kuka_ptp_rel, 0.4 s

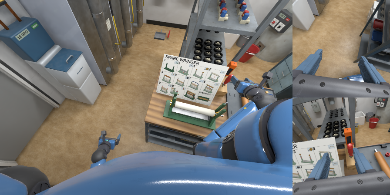R joints 61 6 123 -144 74 -29, 436 -592 1155, 84 -33 -43, -38 -93 -2, 60. L joints 3 -36 108 18 -32 148, 334 193 822, 66 -13 -74, -27 -96 -8, 94. Torso joints 772. Base. Camera 96 -11 1682, 50 -8 -86, -16 -99 0

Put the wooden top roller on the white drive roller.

R: PTP_REL {A1 0.43, A2 10.00, A3 -9.81, A4 -9.68, A5 13.82, A6 1.28}
L: PTP_REL {A1 -0.02, A2 -0.11, A3 0.09, A4 0.01, A5 0.07, A6 -0.01}
